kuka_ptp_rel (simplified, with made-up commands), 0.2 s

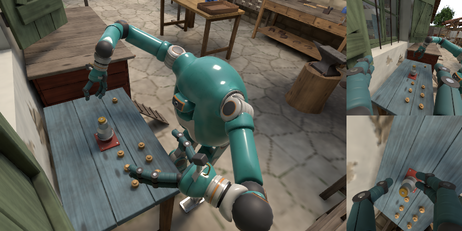R joints 111 78 -74 114 -90 83 36, 511 -220 234, 38 0 -92, -83 -45 -34, 48, tips 0 -33 146, 12 32 147, -12 32 147. L joints 53 65 30 83 -54 90 -123, 471 359 452, 35 -93 -7, -93 -36 2, 126, tips 0 75 145, 12 -74 147, -12 -74 147. Torso joints 451. Base. Camera 612 625 852, -41 -61 -68, -86 51 6

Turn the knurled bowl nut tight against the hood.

R: PTP_REL {A1 -1.98, A2 6.10, A3 0.75, A4 5.69, A5 -5.69, A6 -4.10, A7 0.70}
R: GRIP(47.9)
L: PTP_REL {A1 0.04, A2 0.00, A3 -0.04, A4 -0.15, A5 -0.01, A6 0.06, A7 -0.09}
